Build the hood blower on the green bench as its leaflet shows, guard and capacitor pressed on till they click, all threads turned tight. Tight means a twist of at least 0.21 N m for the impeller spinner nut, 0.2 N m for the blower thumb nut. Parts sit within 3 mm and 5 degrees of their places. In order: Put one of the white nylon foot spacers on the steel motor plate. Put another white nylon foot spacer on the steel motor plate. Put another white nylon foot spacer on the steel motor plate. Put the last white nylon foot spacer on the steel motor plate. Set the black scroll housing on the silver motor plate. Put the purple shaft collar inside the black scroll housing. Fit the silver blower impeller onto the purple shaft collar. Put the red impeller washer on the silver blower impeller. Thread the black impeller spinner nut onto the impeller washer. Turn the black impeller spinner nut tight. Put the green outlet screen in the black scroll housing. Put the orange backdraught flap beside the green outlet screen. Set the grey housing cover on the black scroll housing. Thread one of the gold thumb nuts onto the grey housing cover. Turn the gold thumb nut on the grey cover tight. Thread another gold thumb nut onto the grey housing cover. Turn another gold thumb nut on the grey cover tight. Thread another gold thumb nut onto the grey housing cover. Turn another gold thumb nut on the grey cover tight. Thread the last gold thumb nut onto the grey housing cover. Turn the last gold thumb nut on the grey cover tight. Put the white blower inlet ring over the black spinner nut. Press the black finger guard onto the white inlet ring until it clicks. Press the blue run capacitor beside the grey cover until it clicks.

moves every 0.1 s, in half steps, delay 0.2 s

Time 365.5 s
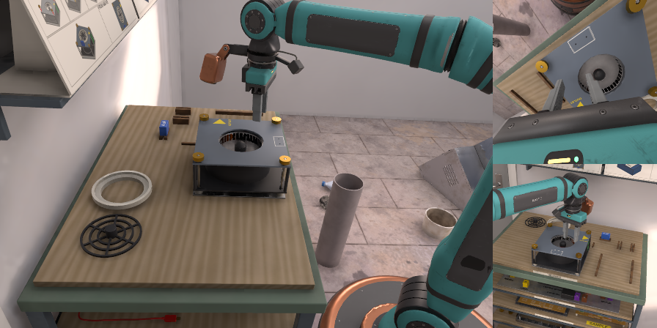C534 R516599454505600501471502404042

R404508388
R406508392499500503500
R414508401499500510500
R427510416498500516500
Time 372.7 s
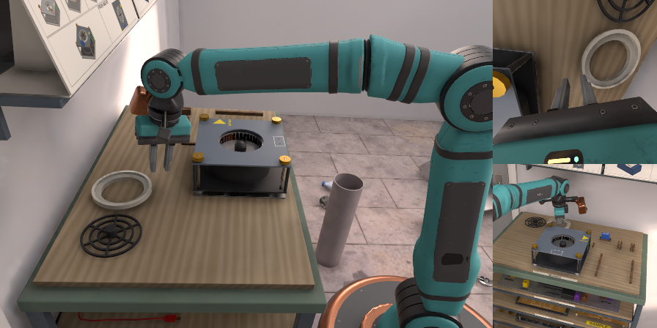C534 R459623423490599500408490463021

R494498494
hold
hold
hold
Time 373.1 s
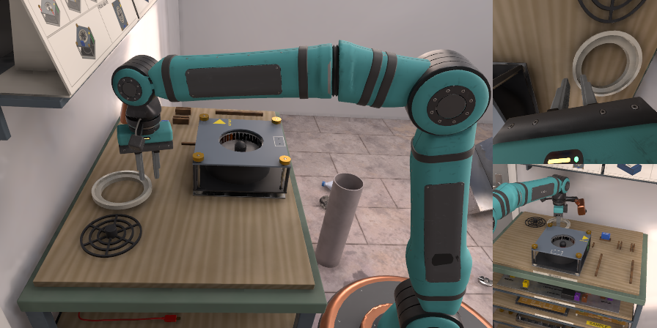C534 R455625420500600500404500470021

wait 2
R501512502
R501526502
R501532502
R502526499
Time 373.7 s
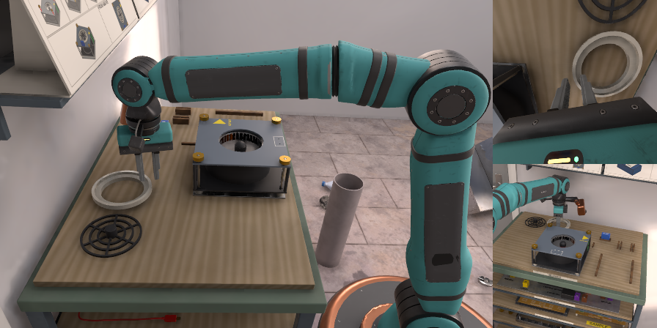C534 R455626420500600500405500470021

hold
R502504499
hold
R502498499500500500479
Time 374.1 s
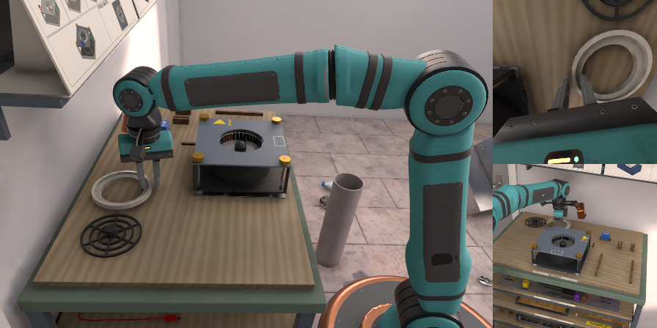C534 R455631421500600500405500470021

hold
hold
hold
hold
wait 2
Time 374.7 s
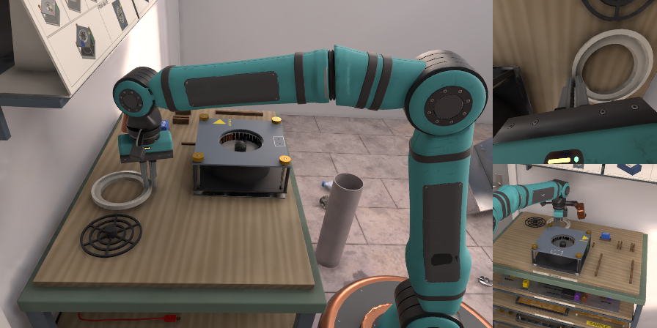C534 R455631420500600500405500470005

hold
R507480500
R515460505499500503500
R534434512500500507500
R554416520499500510500
R571404533501500509500
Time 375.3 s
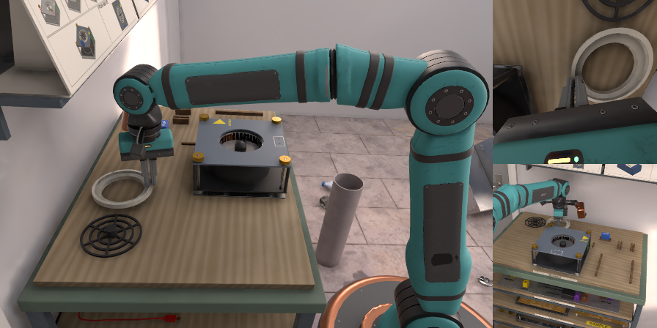C534 R456629421500600500405500470004

R582400542500500507500
R590406551
R597414559
R607430559501500497500
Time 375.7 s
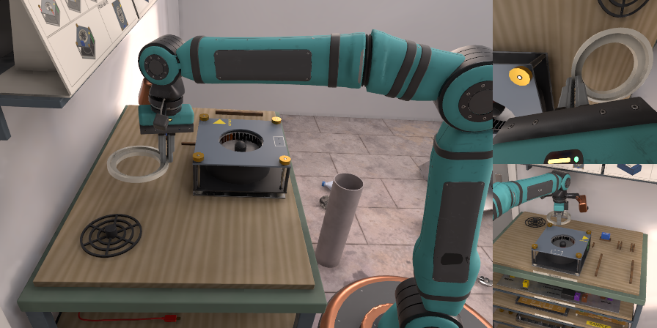C534 R466613426495600500405495470004

R616446558501500494500
R626464552
R633480547502500492500
R637496542
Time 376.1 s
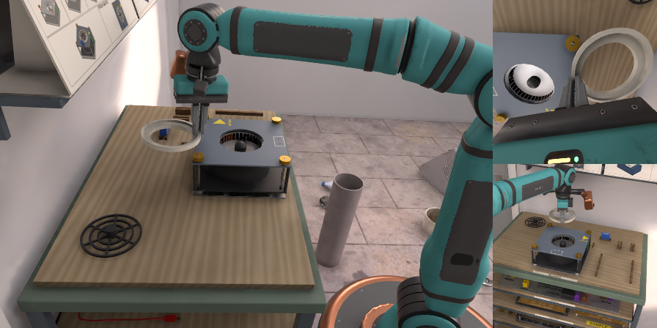C534 R484601436495600499405495470004

R631508541502500492500
R615518538
R593526533
R566528524
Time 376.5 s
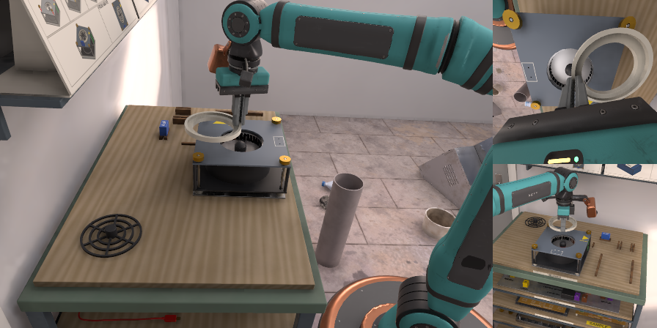C534 R508599444498600500405498470004

R542524518
R522514508
R509506503
hold
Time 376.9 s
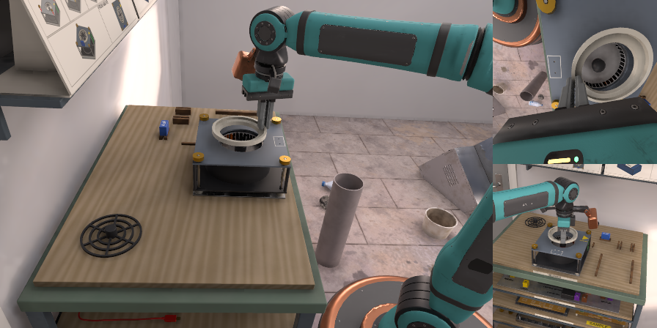C534 R521604449500600500405500470004

hold
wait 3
R502500499
R502504499
R500508500
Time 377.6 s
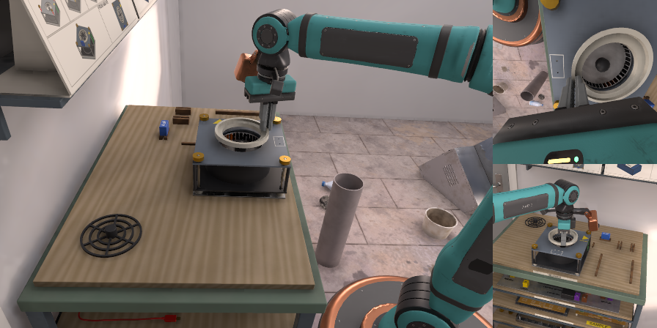C534 R522605450500600500405500470004

R500510500
R502510499
R502510499
R503508498
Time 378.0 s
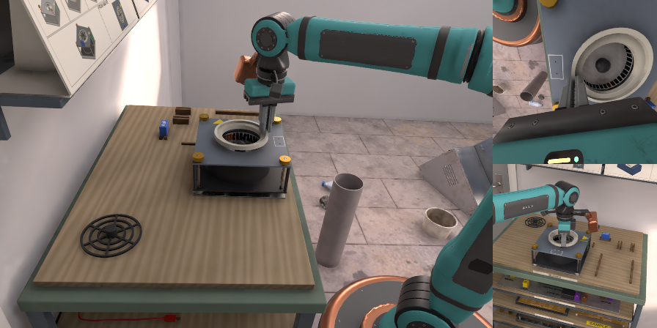C534 R522607450500600500405500470004

R502510499
hold
R502504499
hold
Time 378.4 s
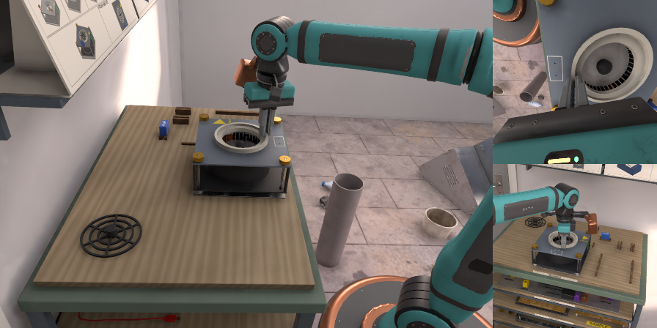C534 R522609450500600500405500470004

hold
hold
R502498499502500499511
hold
hold
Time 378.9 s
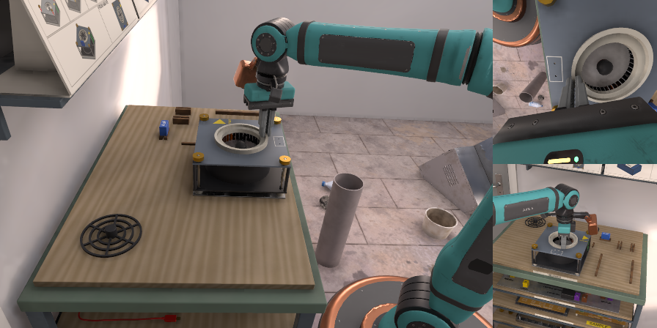C534 R522609450500600500405500470004

hold
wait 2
R501482497
R495466492499500503523
R478456476
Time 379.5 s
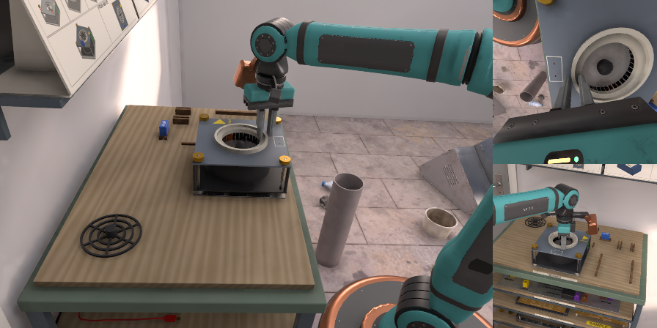C534 R522609450500600501405501470015

R457456456500500504500
R429462434499500506500
R410470415498498508500
R396482405499498510500
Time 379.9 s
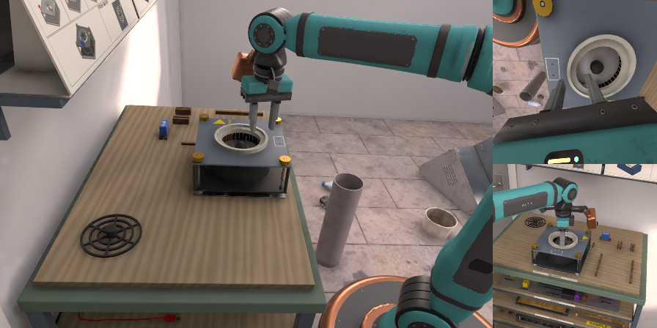C534 R518603447499600501405499470038

R393492400499500510500
R395500396498500511500
R395506396498500511500
R398512397499500513500
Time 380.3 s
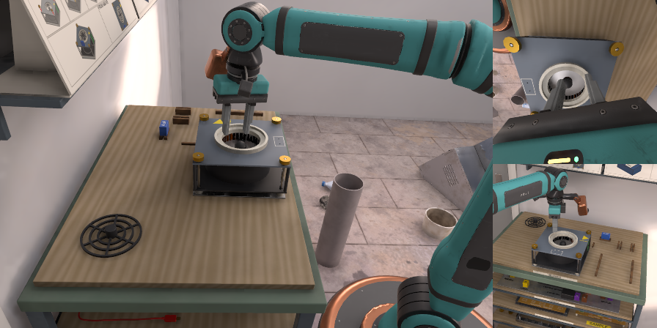C534 R501599431494600501405495470038

R398518397499500513500
R398524397499500513500
R399530399499500513500
R398536401498500511500
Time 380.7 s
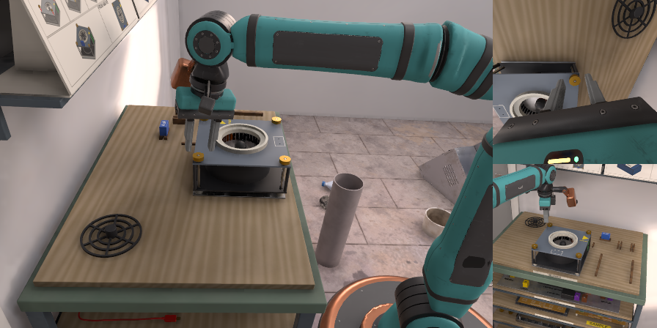C534 R482601413488599500405488470038

R399544406498500511500
R399554413498500511500
R404562422498500511500
R417566437498500508500
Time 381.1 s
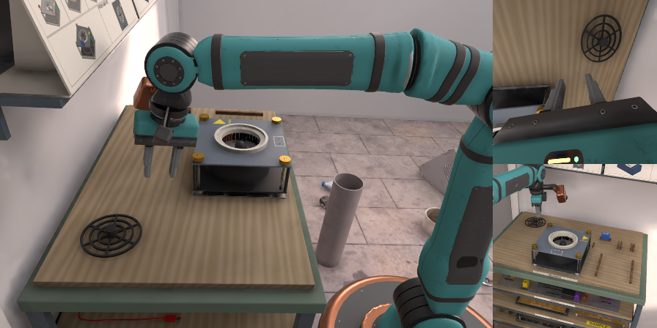C534 R464607396482598500406482470038

R432564454499500506500
R452552469499500506500
R469536482
R486518493
